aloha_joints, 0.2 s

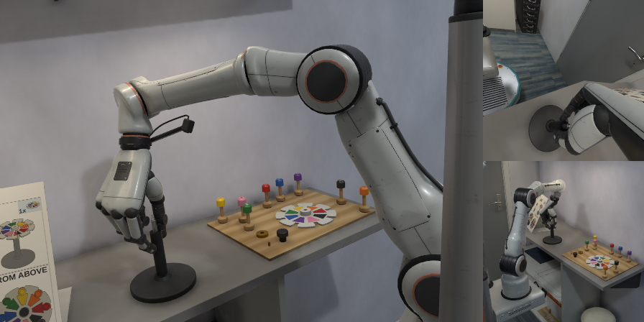R joints -30 20 78 -13 101 -128, 511 306 112, 16 -27 -95, -53 79 -32, 9, tips 22 45 176, 22 89 177, 9 61 97, -14 57 86, -30 57 78. Torso joints 375. Base. Camera -257 548 469, 82 -51 -26, -55 -83 -10
[-0.516, 0.351, 1.365, -0.225, 1.770, -2.228, 0.06, 0.022, 0.045, 0.176, 0.022, 0.089, 0.177, 0.009, 0.061, 0.097, -0.014, 0.057, 0.086, -0.030, 0.057, 0.078, 0.375, 0.000, 0.000, 0.000]

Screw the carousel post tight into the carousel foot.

[-0.505, 0.289, 1.447, -0.143, 1.572, -1.804, 0.00, 0.022, 0.054, 0.174, 0.023, 0.082, 0.176, 0.009, 0.062, 0.094, -0.014, 0.058, 0.083, -0.030, 0.058, 0.075, 0.375, 0.000, 0.000, 0.000]
